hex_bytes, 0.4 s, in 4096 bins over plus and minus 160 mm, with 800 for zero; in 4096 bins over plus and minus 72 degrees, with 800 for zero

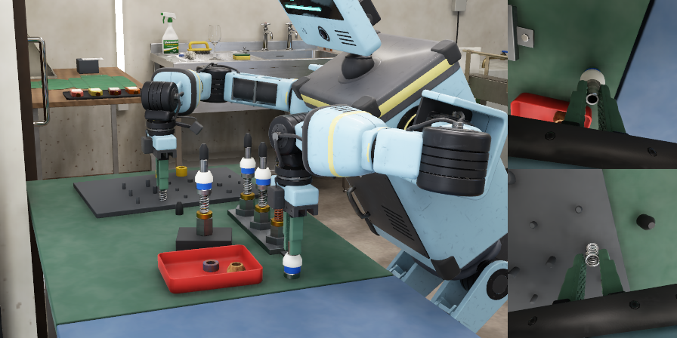R -214 475 1667, 0 100 0, 34 0 -94, 18. L 74 470 1240, 0 100 0, 34 0 -94, 15. Base. Camera 531, 0 25 97, 100 -1 0

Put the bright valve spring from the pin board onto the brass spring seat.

800800800800800800FEF800801806800800800B56800800800
